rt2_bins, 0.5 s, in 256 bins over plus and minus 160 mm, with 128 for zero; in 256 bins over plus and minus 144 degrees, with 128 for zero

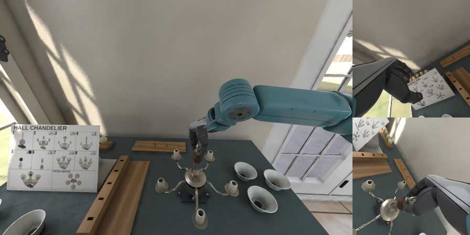R 481 -150 263, -8 -1 -100, 98 20 -8, 17, tips 14 30 124, 21 63 125, 3 61 125. L 539 329 549, 0 0 -100, -100 0 0, 50, tips 15 -14 125, 21 -79 125, 4 -80 126. Base. Head -11 27. Camera 193 -18 546, 87 -17 -46, -19 -98 0

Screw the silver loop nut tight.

0 129 127 127 128 128 73 250 129 128 127 128 128 128 128 128 128 128 128 128 128 128 128 121 128 128 128 128 128 128 128 128 128 128 128 128 128 128
